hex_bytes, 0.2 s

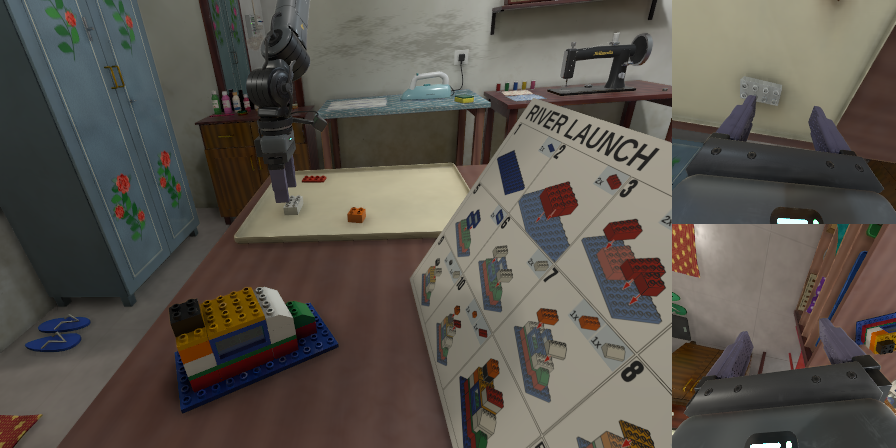R -483 139 384, 0 100 0, 94 0 35, 94. L -133 281 749, 0 100 0, -7 0 -100, 75. Base. Camera 351, -4 45 89, 100 9 0

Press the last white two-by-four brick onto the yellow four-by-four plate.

8008008008008008000008106A78837FF801869333800800800
